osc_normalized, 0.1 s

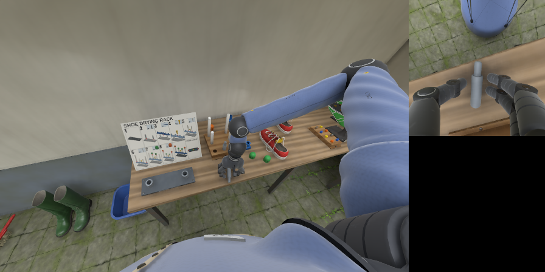R 480 -226 25, 0 0 -100, 27 96 0, 41, tips 0 -33 177, 15 31 178, -15 31 178. Base. Head -10 47. Camera 134 -20 770, 66 -11 -74, -17 -99 0

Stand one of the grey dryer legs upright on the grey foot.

[0.000, -0.002, -0.012, 0.000, 0.000, 0.000, 0.46, 0.000, 0.000, 0.000, 0.000, 0.000, 0.000, 0.000, 0.000, 0.000, 0.000, 0.000, 0.000, 0.000, 0.000]
